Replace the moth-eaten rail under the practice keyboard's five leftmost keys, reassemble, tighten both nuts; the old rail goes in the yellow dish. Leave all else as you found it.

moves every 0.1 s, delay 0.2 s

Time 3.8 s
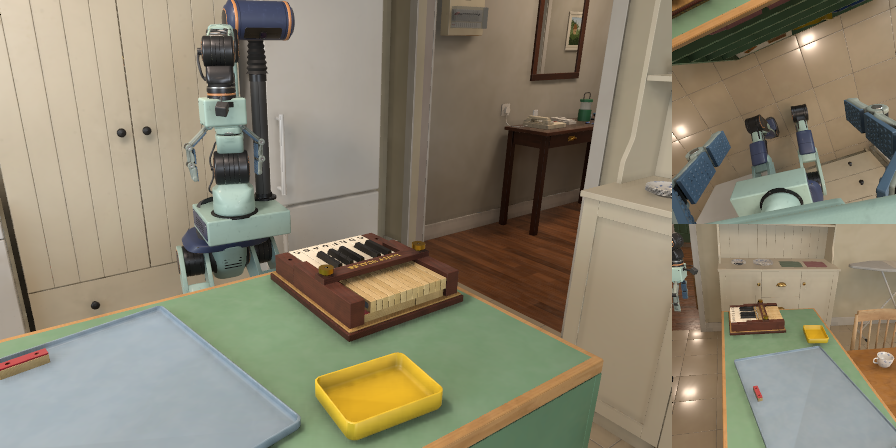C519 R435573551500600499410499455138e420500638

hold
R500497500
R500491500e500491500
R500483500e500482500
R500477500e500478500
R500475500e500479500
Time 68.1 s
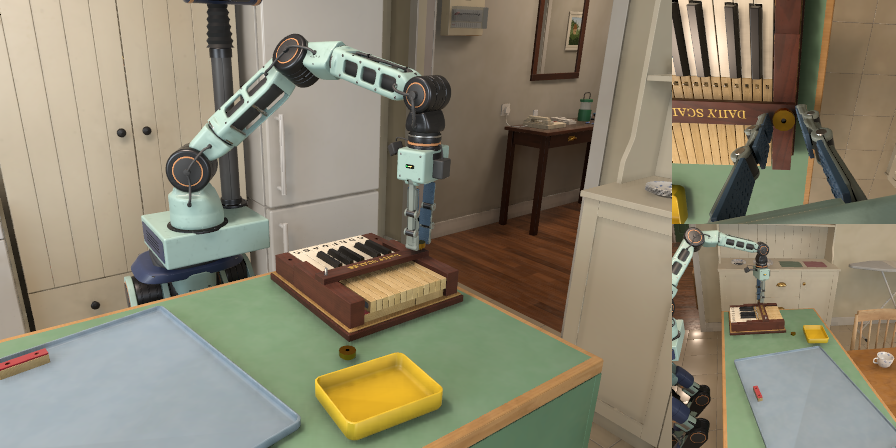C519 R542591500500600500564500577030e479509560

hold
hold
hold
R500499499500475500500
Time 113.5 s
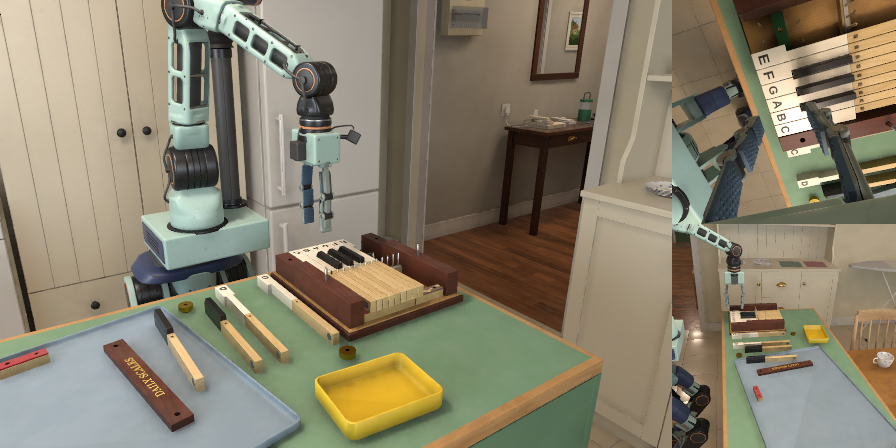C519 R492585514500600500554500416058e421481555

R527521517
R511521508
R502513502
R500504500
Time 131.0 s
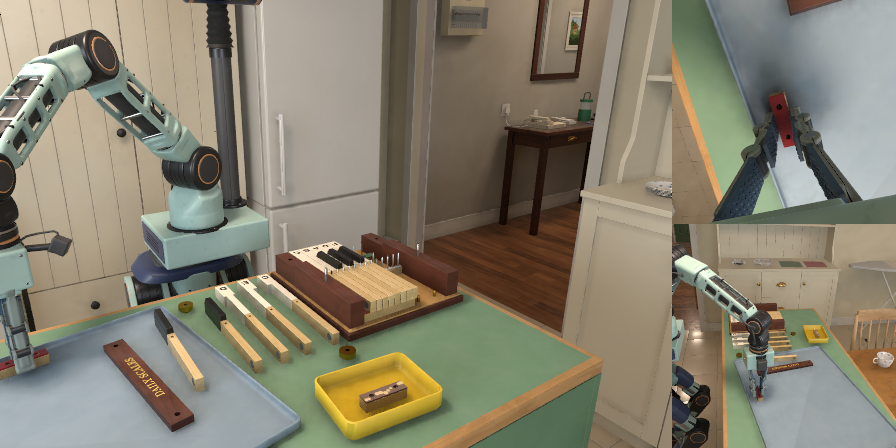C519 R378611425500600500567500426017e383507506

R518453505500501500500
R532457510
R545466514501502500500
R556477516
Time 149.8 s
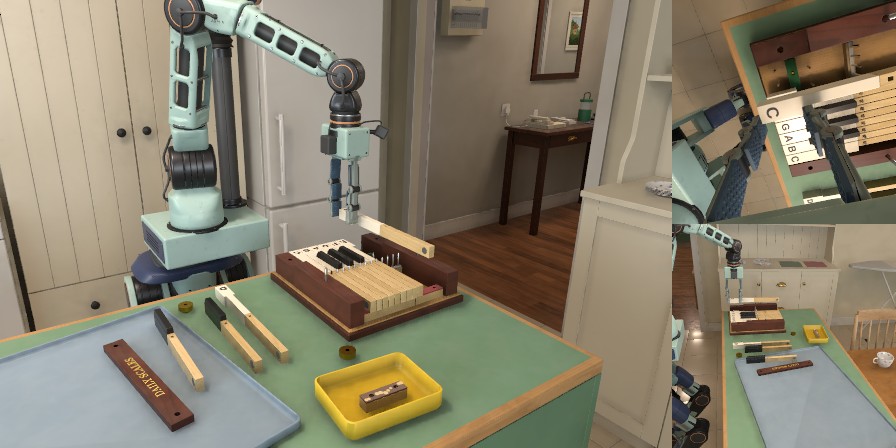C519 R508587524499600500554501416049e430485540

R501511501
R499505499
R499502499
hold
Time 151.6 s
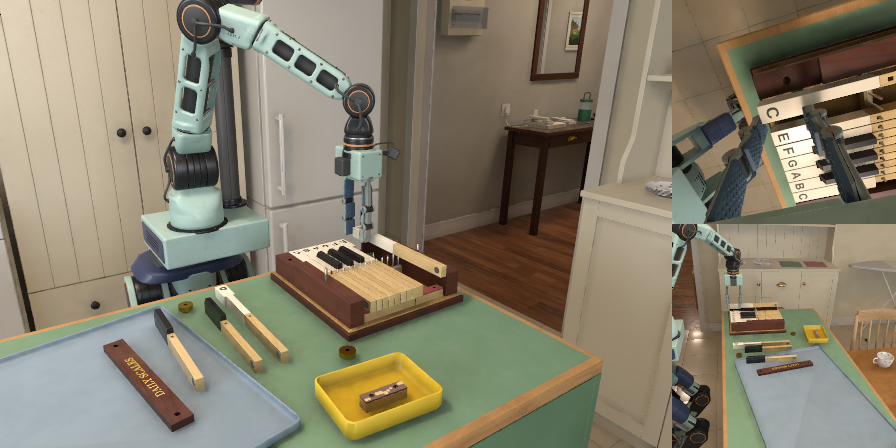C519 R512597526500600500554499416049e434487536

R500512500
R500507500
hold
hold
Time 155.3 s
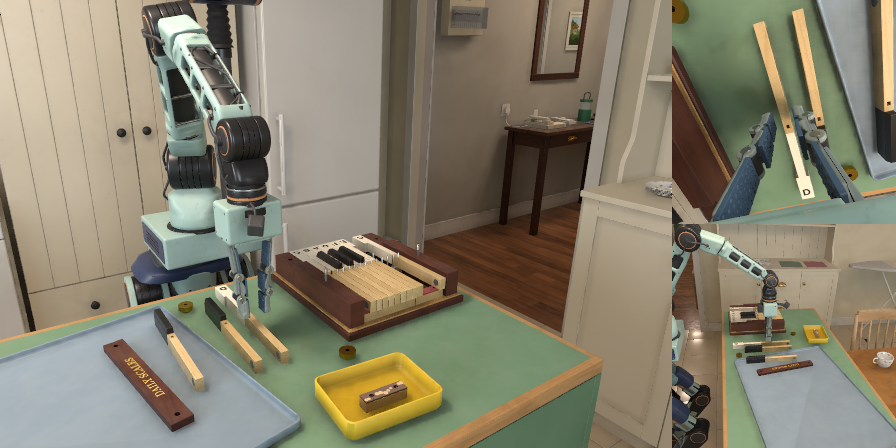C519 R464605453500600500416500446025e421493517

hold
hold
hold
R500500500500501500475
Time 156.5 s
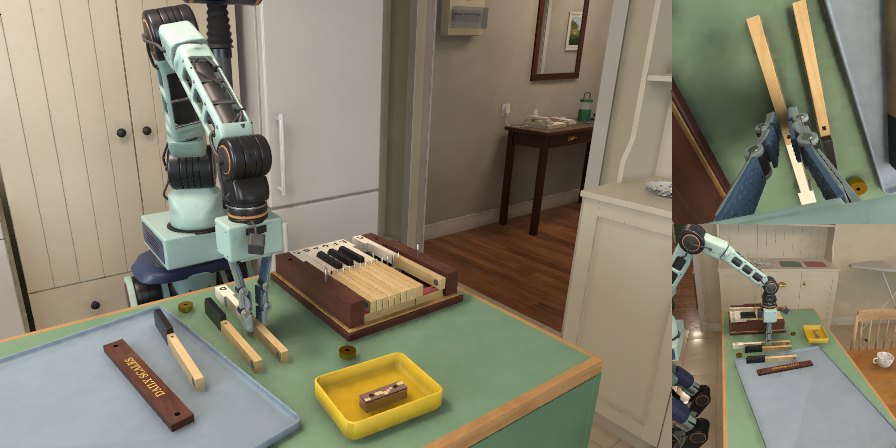C519 R464611453500600500416500446012e422495515

R502466501
R509453506
R519449512
R533455521500499501500
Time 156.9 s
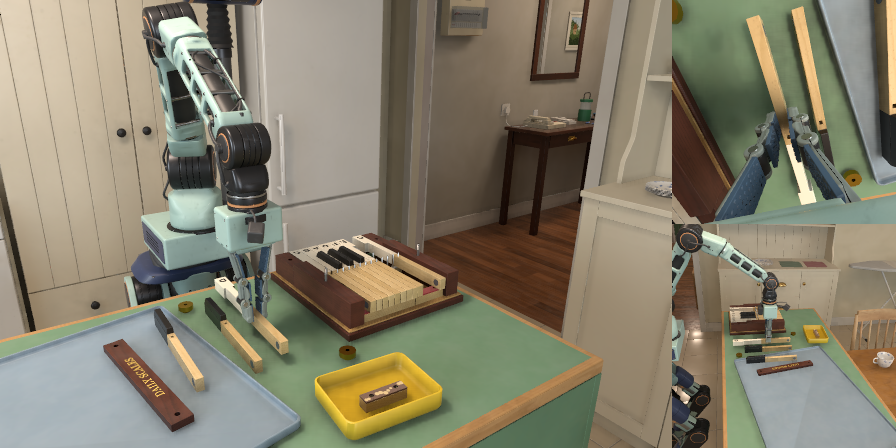C519 R464602453501600500416500446012e421491521

R544465528
R553478534
R557487537
R559494538
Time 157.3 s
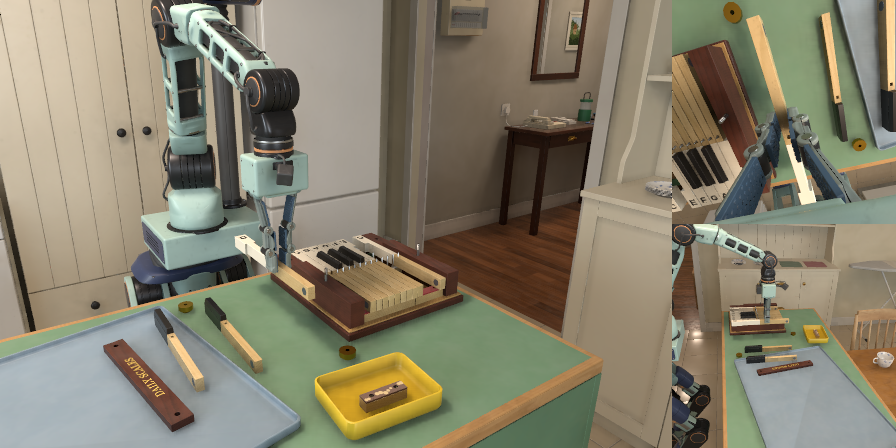C519 R477585461500600499416500446012e424489527

R560498538
R560501538e525509494
R558503537
R554509534
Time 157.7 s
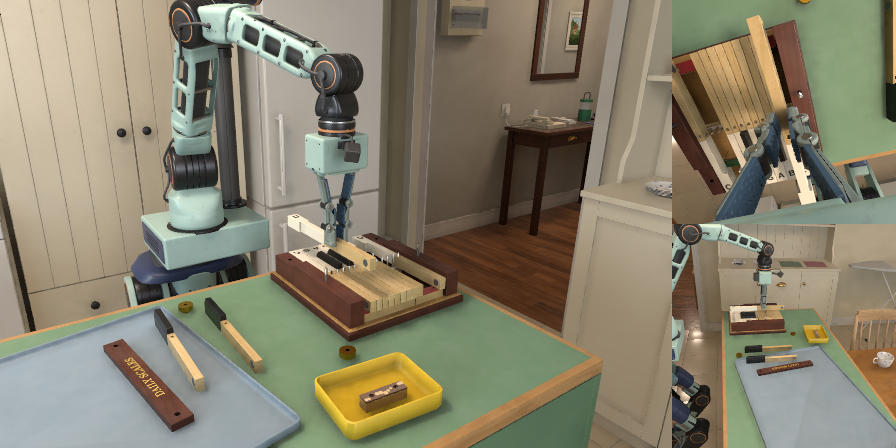C519 R503581478499600500416499446012e434490528

R548517530
R530522519
R514523509
R503515502
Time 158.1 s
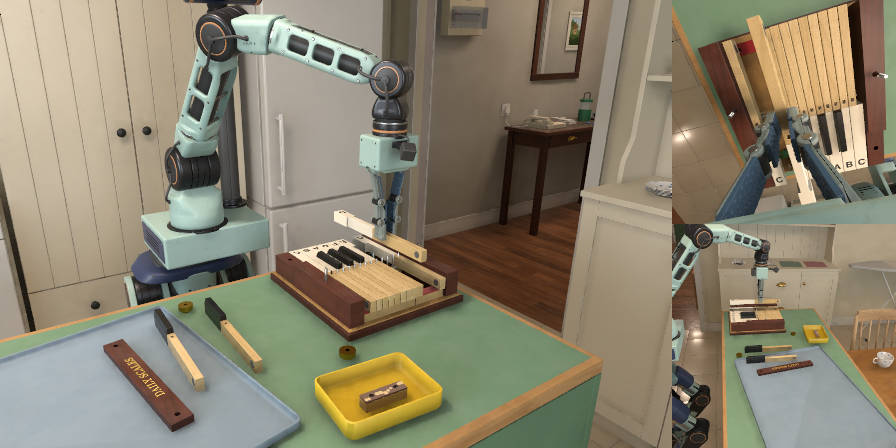C519 R528587494499600500416500446012e449497526

R500507500
hold
hold
hold
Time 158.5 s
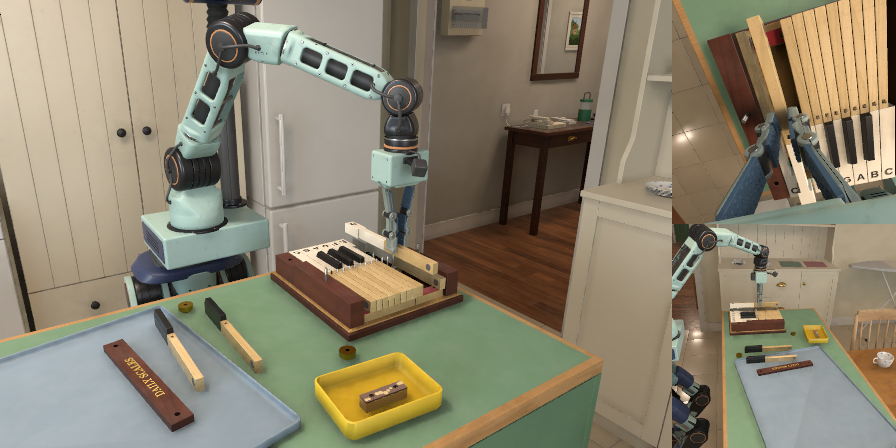C519 R530592495500600500416500446012e450498525

R499502499
R498505499
R498508500500501500500
R499508500
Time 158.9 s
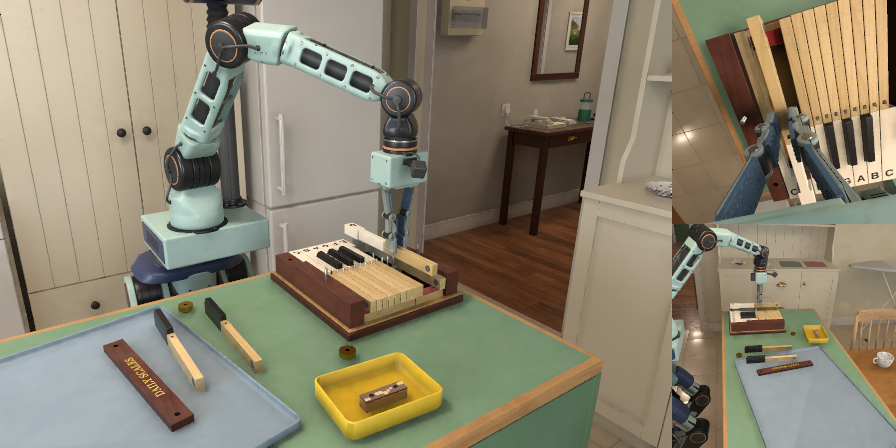C519 R529593495500600500416500446012e450498525

R500505500
hold
hold
R500505500
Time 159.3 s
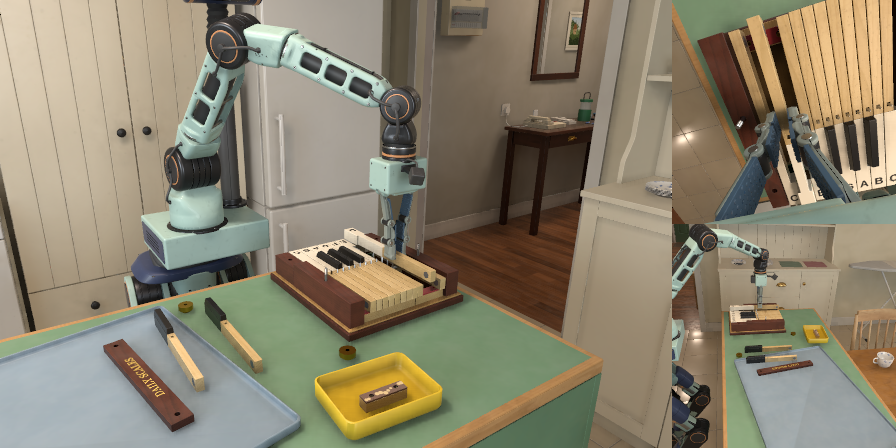C519 R529596495500600500416500446012e451498524

R500511500
R500514500
R500513500
hold
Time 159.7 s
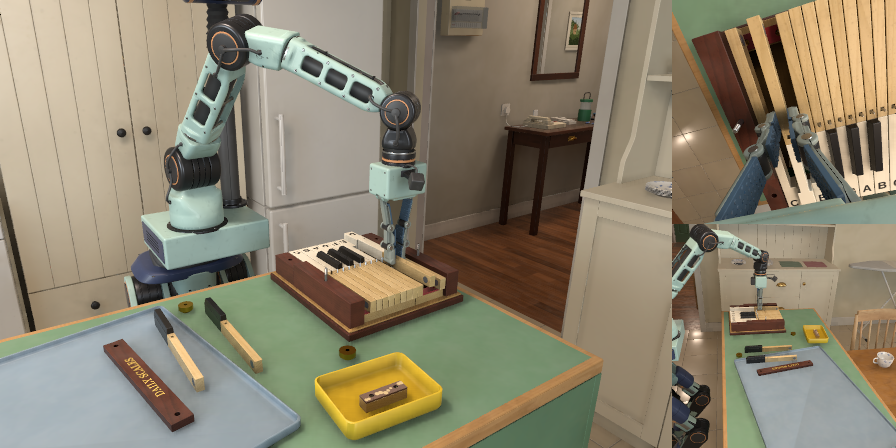C519 R529600495500600500416500446012e451499524

R500502500
hold
hold
R500501500500500500510
R500501500500500500503
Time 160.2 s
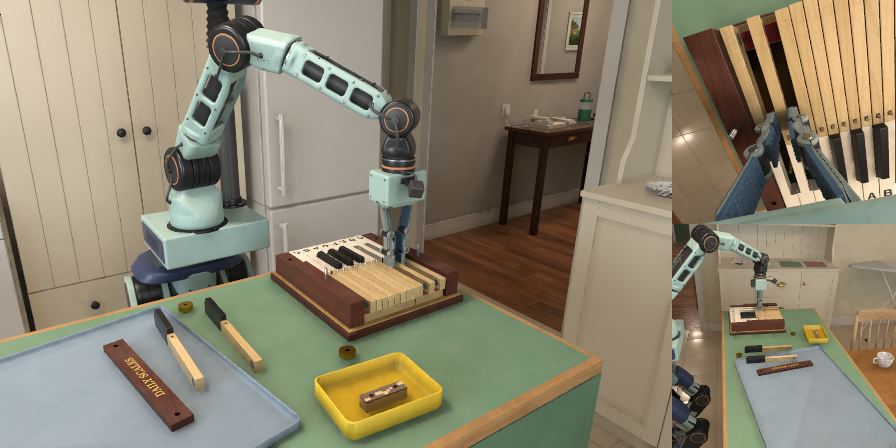C519 R529602495500600500416500446012e452500523

R500492500
R500479500
R491467496
R476464489
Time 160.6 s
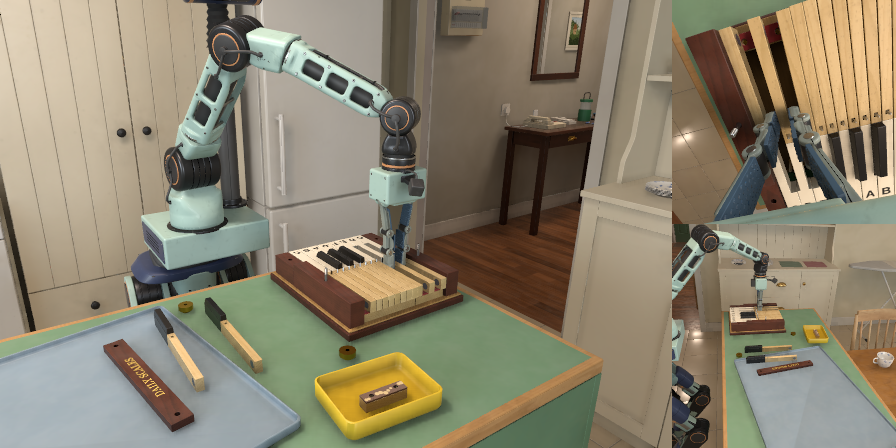C519 R529599495500600500416500446015e452500523

R459471480
R447484475
R441495472500500501508
R439499472
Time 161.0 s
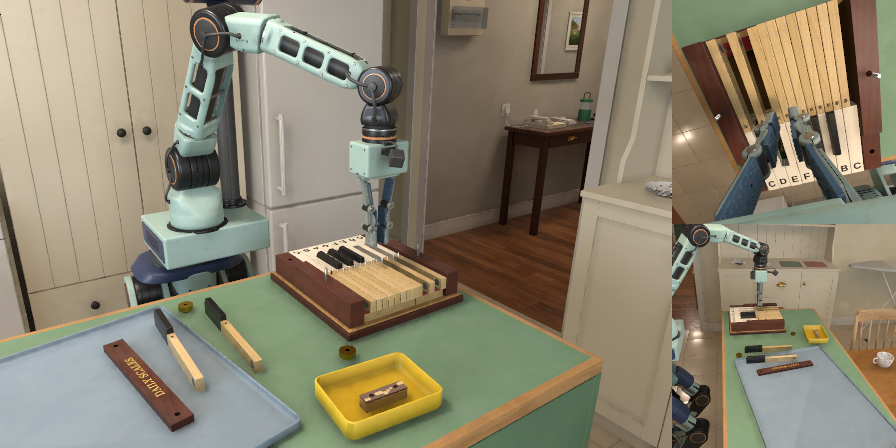C519 R516586489501600500416501446015e443493527

R439500472
R439500472e473492506
R440501472500500500500
R440503472
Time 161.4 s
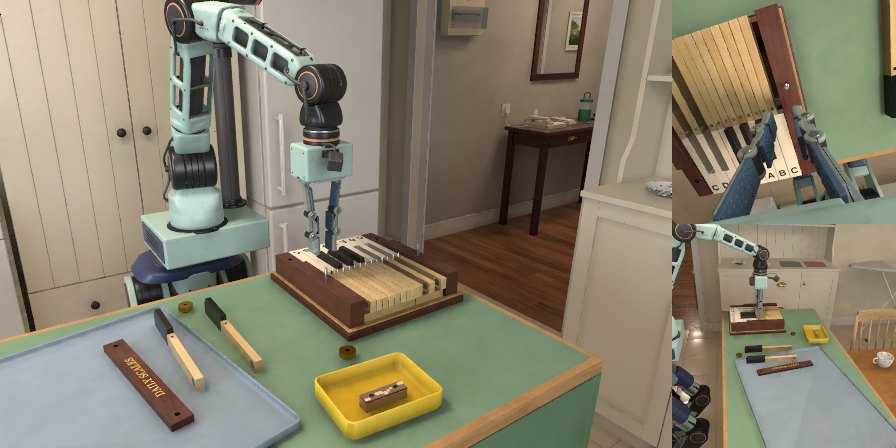C519 R487586475500600500416500446023e426486532

R441507473
R443511473
R448519476
R458528480
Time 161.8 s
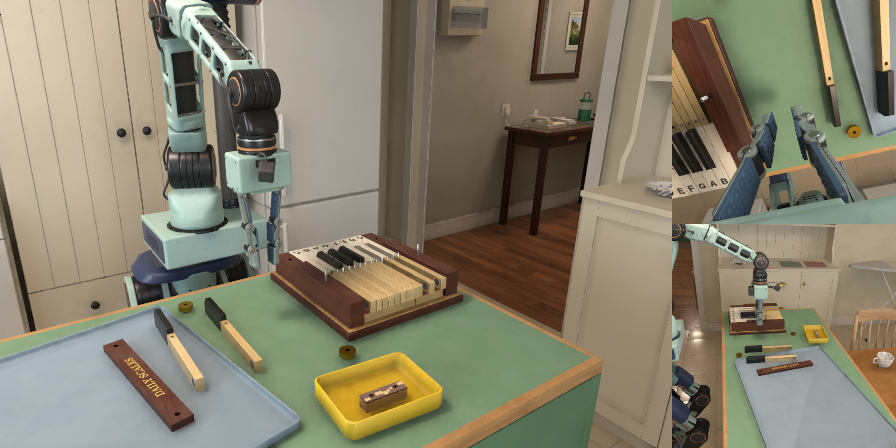C519 R461588463501600500416501446023e418485533

R472531487500499501500
R487527493
R496518498
R500509500
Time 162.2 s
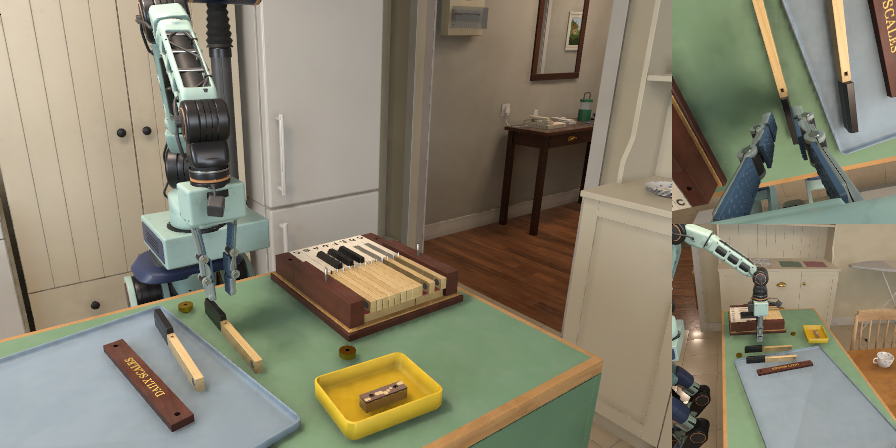C519 R448599457500600500416501445023e416487528

hold
hold
hold
R500505501
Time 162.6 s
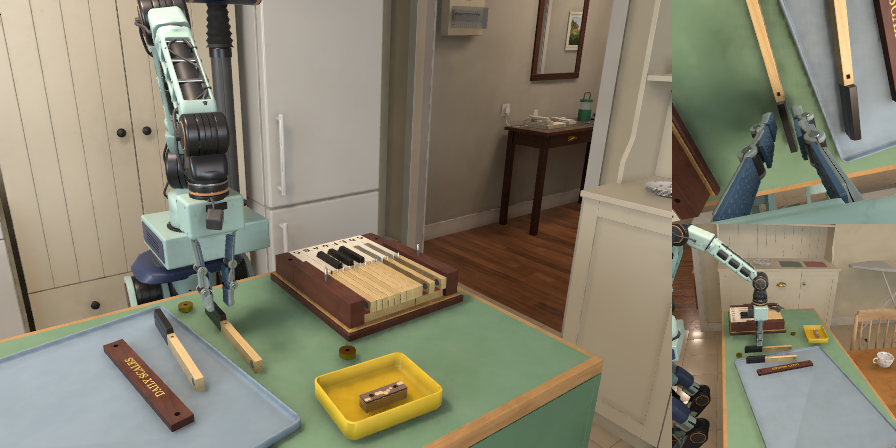C519 R448603456500600500416500445023e416488526

R500511501500501500500
R500513500
R500511500
R500506500
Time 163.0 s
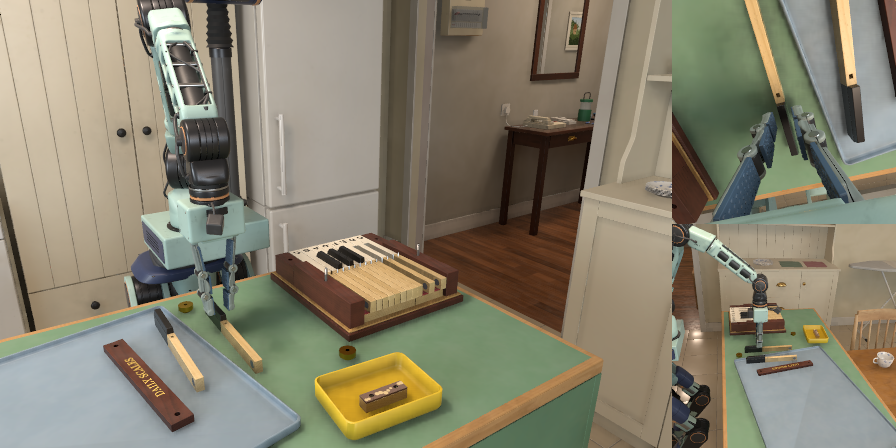C519 R448606457500600500416500446023e416489525

hold
hold
R500500500500500500477
hold
hold
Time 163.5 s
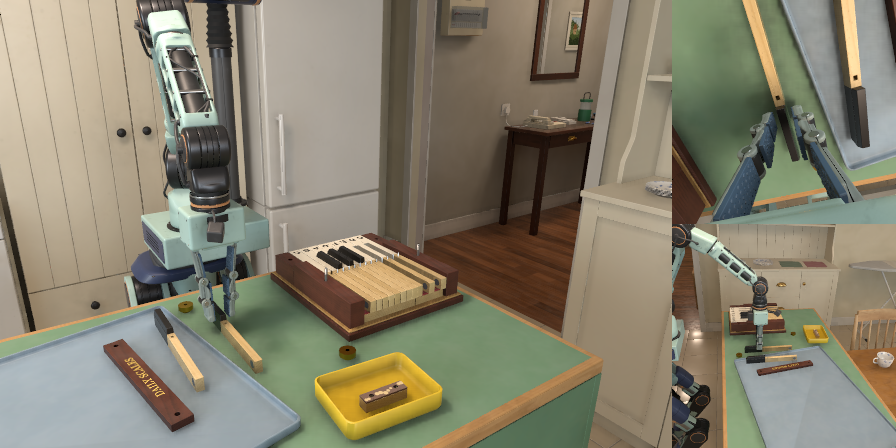C519 R448608457500600500416500446023e416489523

hold
hold
hold
hold
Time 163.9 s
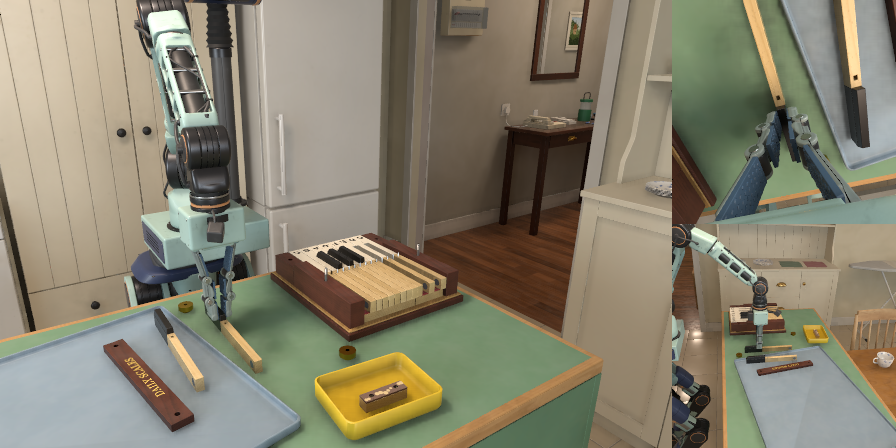C519 R448608457500600500416500446011e416489523

hold
R501484500
R502467501
R509453506
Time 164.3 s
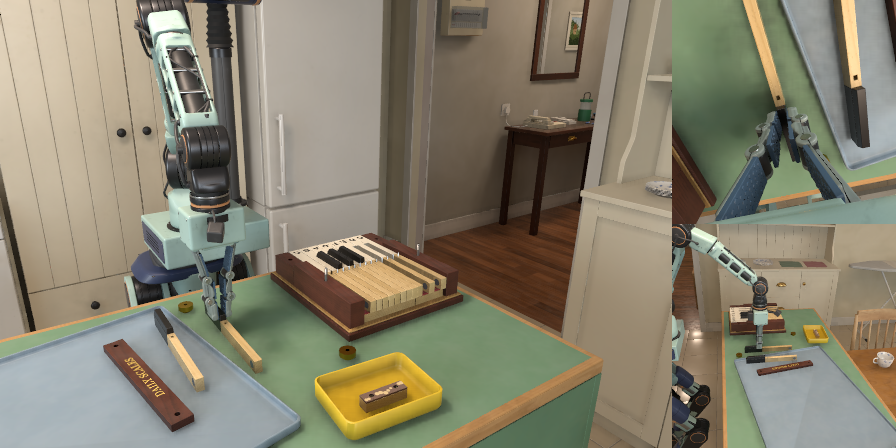C519 R448606457500600500416500446010e416489524

R518450511
R532455520
R543466528
R553477534
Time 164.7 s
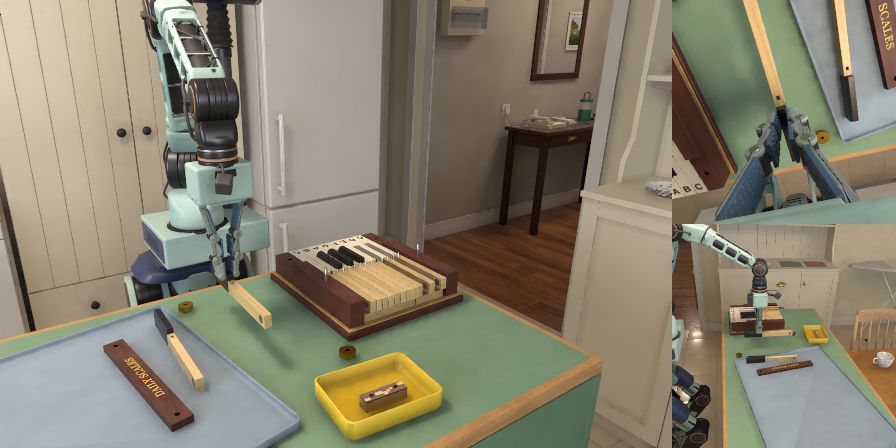C519 R455586462500600500416500446010e417484535

R557486537
R559494538
R559498538
R558500537
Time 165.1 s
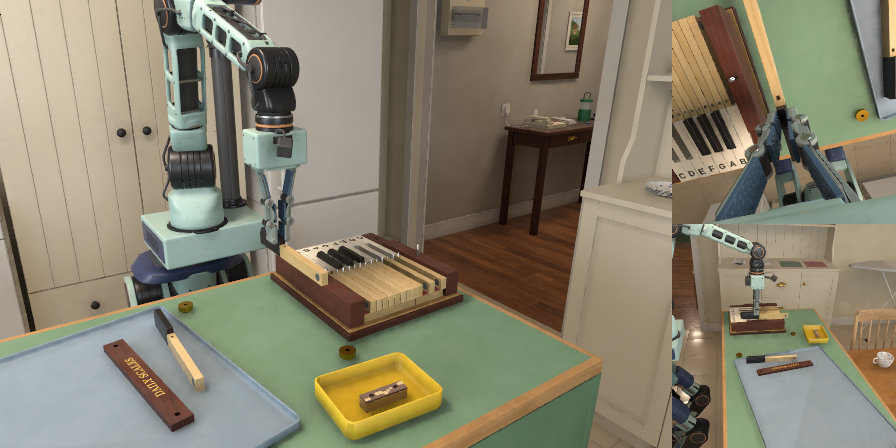C519 R476578475499600500416499446010e421483539

R559500538e518507490
R559501538
R557503536
R554510534
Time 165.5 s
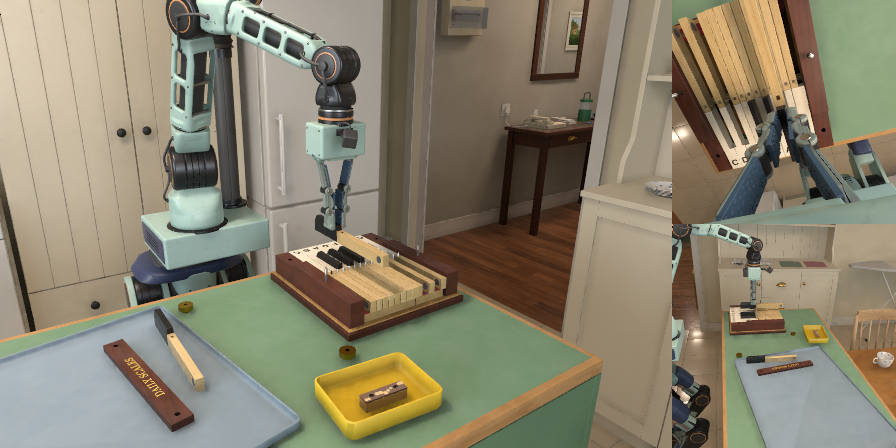C519 R502578492499600500416499446010e429485537

R547518530
R529522519
R513521508
R503514502500500499500
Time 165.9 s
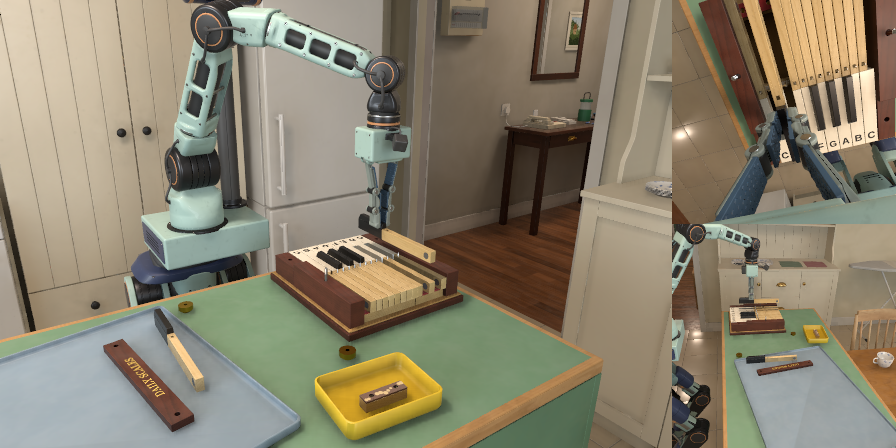C519 R524584506499600500416500446010e442491532

R500507500
R499502499
hold
hold
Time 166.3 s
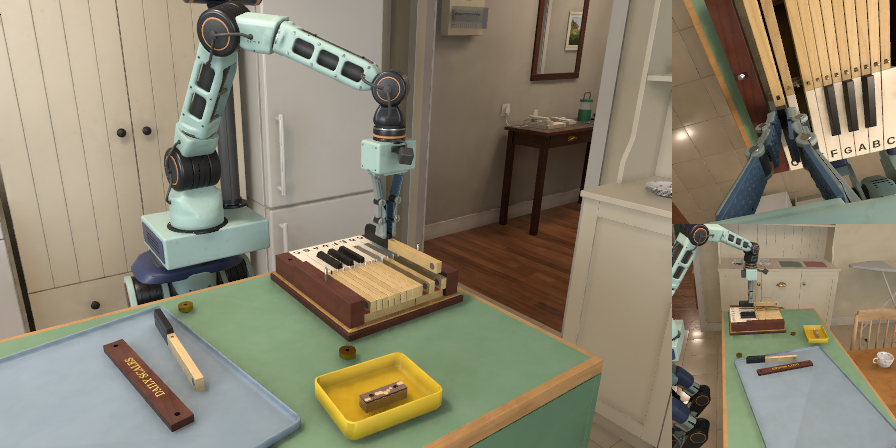C519 R525589507500600500416500446010e445493531

R500500500
hold
R500502500
R501505501
R501507501
R500507500
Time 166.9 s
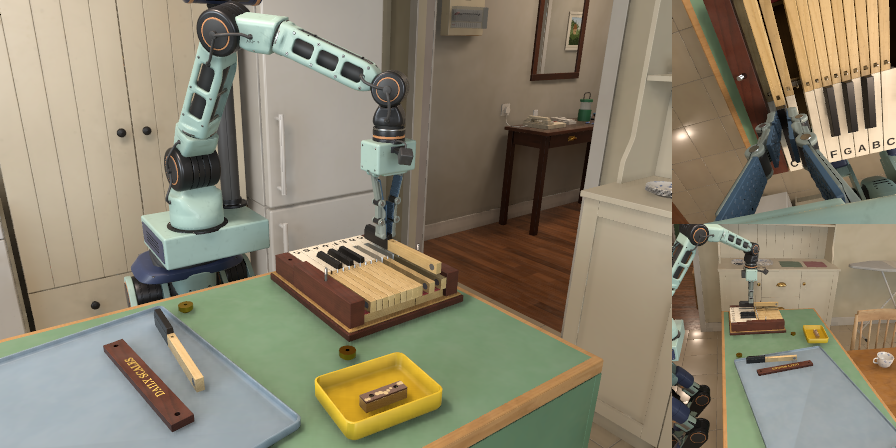C519 R525590507500600500416500446010e445493531

R499505500
R500502500
hold
hold
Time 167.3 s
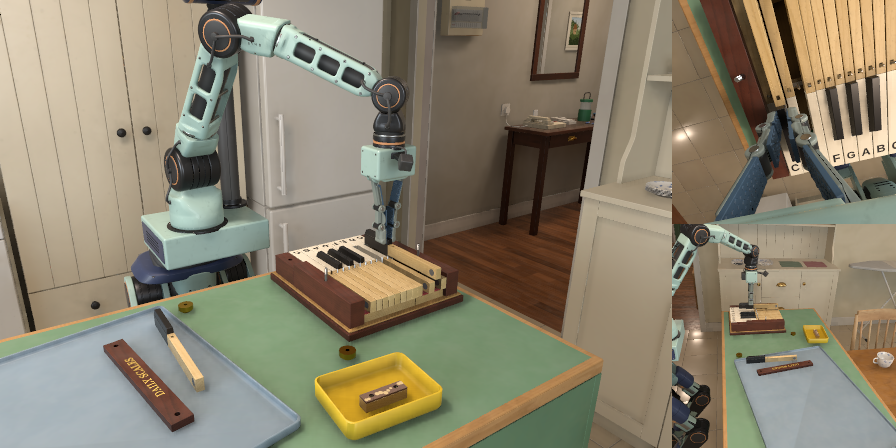C519 R525593507500600500416500446010e446493530

R500506500
R500511500
R500514500
R500513500
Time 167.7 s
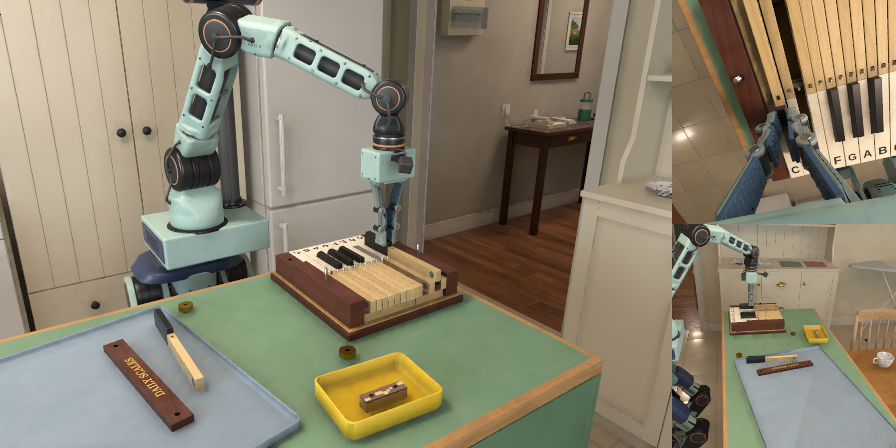C519 R526594507500600500416500446010e446494530

R500508501
hold
hold
R500500500
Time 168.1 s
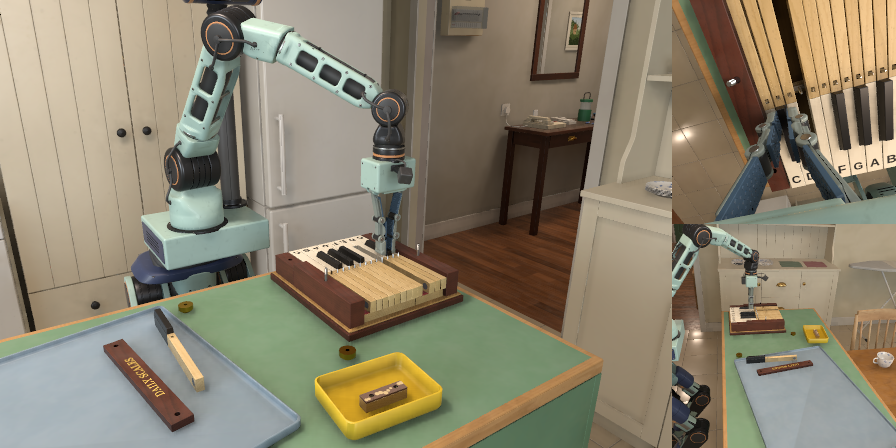C519 R526598507500600500416500446010e447495529

R500500500500500500510
R500500500500500500506
hold
hold
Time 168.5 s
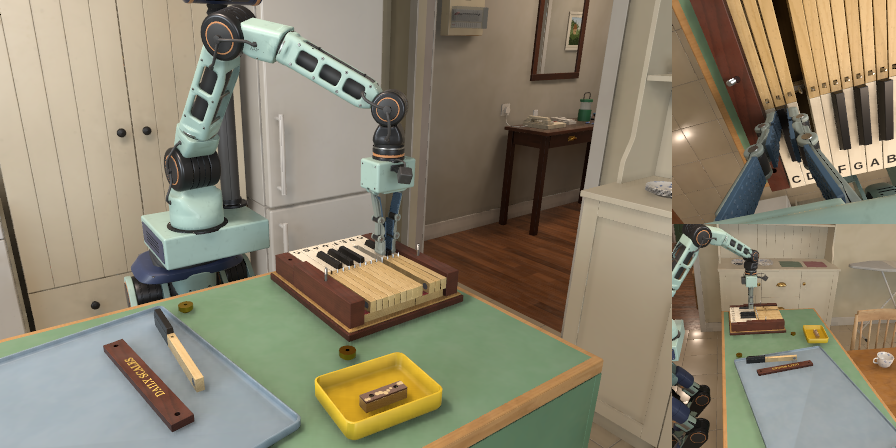C519 R526598507500600500416500446016e447495529

R500497499
R498485498
R493472495
R475470485
R457476473500500500507
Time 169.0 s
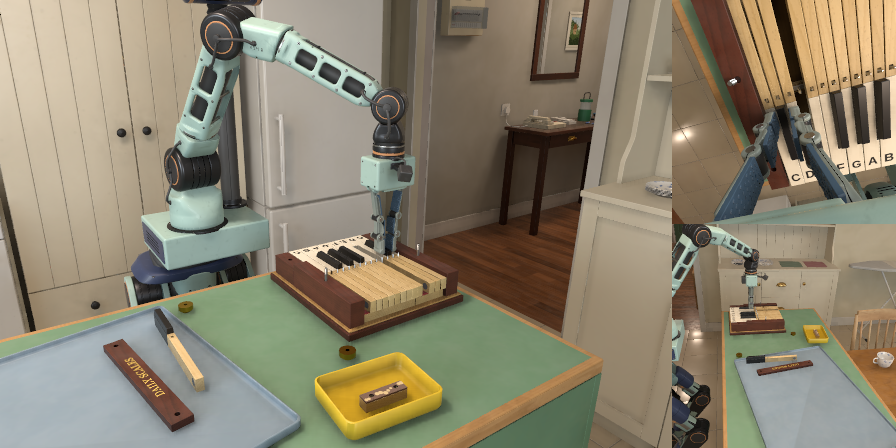C519 R525596507500600500416500446016e446494530

R445487465
R442495463e468489506
R442500463
R441500462
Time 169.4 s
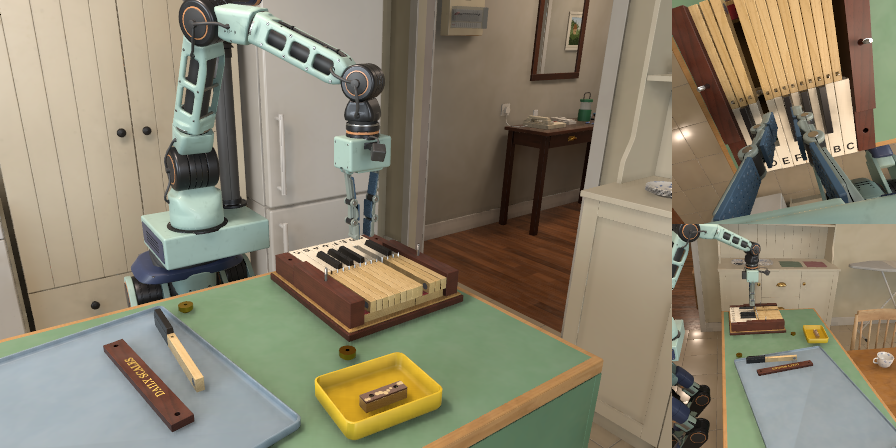C519 R509586496501600500416500446024e434488534

R441500462
R442500462
R442500463
R442500463
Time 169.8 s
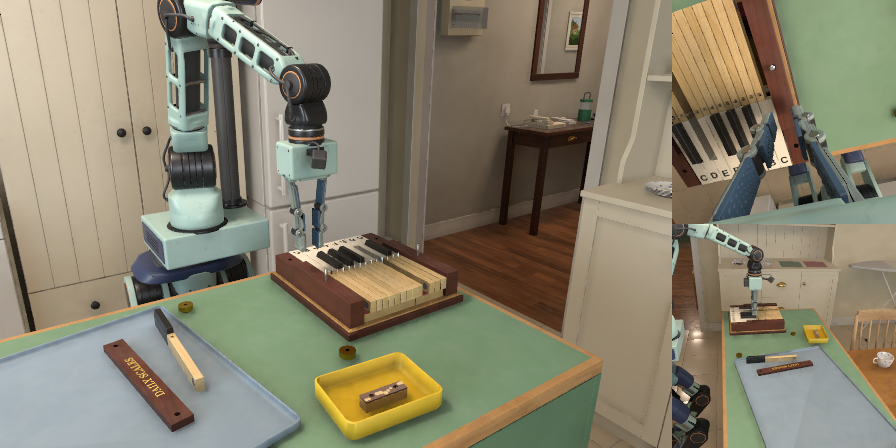C519 R480586478501600500416501446023e422484537

R441501462
R442503462
R443508463
R445513464500499500500
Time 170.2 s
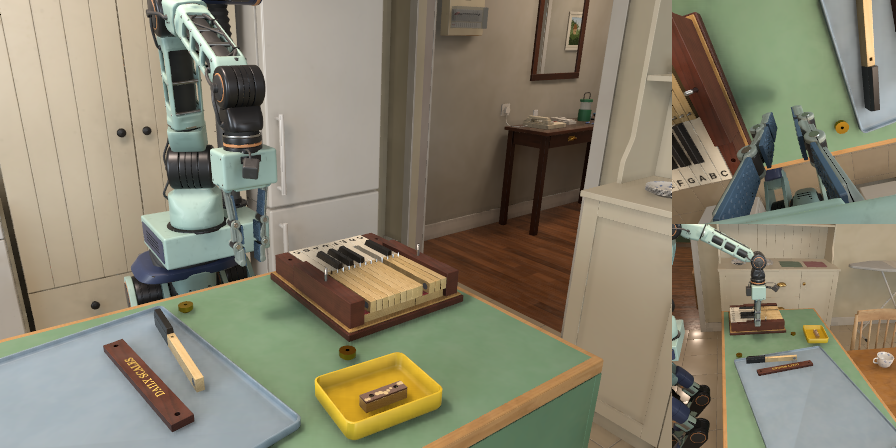C519 R458586464501600500416500446023e417484536

R453521470
R462528476e486511476
R477529485
R491524494
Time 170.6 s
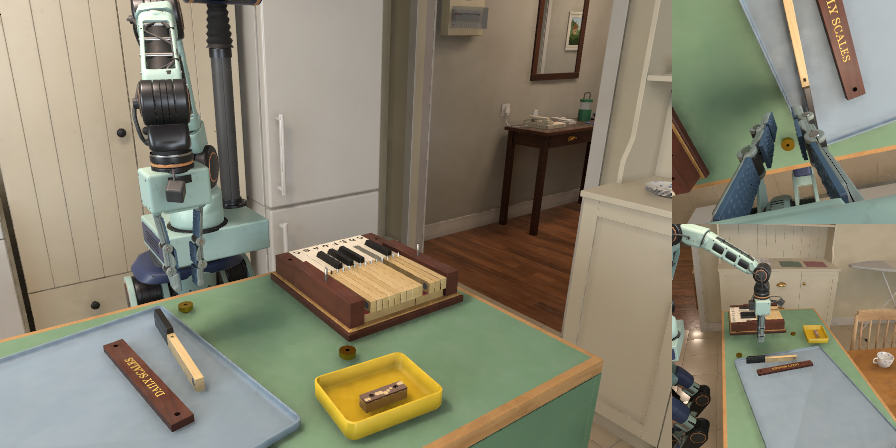C519 R434591449501600501416501445023e412488526

R499514499
hold
hold
hold
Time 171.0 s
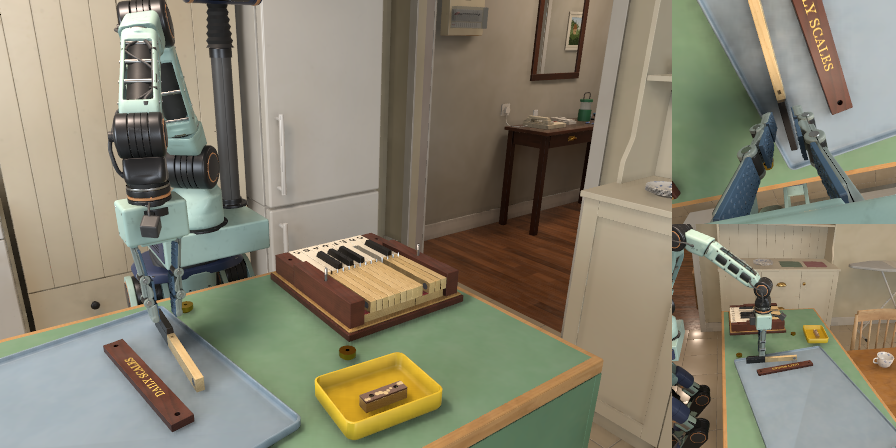C519 R428601444501600500416501445023e409491520

hold
R500506500
R500512500500501500500
R501514500
